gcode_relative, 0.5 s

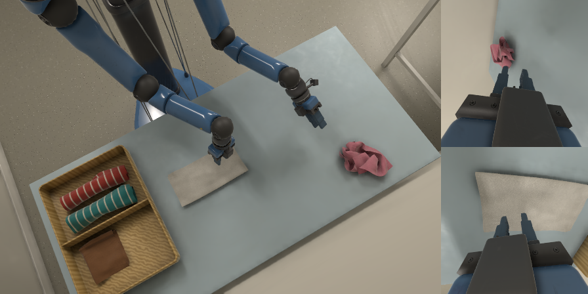R 584 26 58, 13 -14 -98, 28 -95 17, 29. L 664 413 105, 76 22 -61, -59 -17 -79, 28. Base. Camera 932 -107 1318, -29 12 -95, 49 87 -4

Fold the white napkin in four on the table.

T1 G91 G1 X13.1 Y47.6 Z-11.3 A4.1 B5.1 C-12.9 S32.3
T2 G91 G1 X38.6 Y68.8 Z-0.4 A0.6 B-2.0 C2.8 S30.9
